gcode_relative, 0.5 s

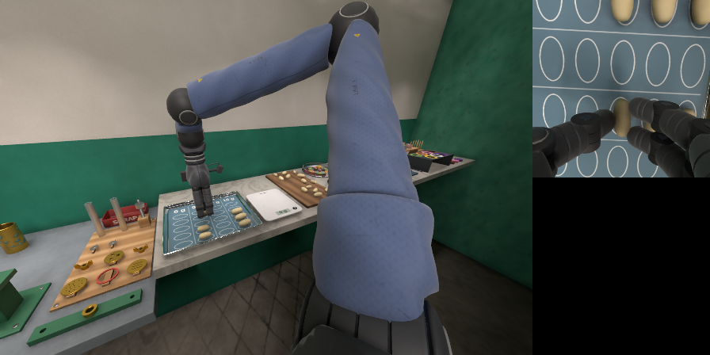R 591 -407 58, -1 -1 -100, -87 49 0, 11, tips 0 -17 177, 15 16 178, -15 17 178. Base. Head -56 22. Camera 105 -81 407, 51 -77 -38, -83 -56 0

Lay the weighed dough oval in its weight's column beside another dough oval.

G91 G1 X6.2 Y10.3 Z-24.5 A0.0 B-0.2 C0.8 S0.0
